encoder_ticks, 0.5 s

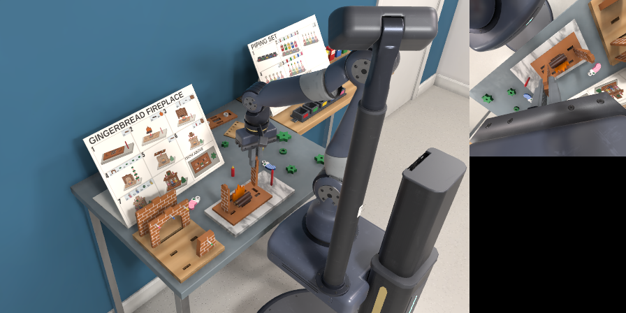R joints -12 1 117 1 62 30, 313 59 176, 0 1 -100, 31 95 1, 7. Torso joints 525. Base. Camera -394 841 1060, 55 -54 -63, -70 -71 0
1908,2064,3379,2057,2750,2390,7,525,0,0,2048

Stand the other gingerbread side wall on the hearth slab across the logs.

1980,2157,3387,2049,2653,2119,0,525,0,0,2048
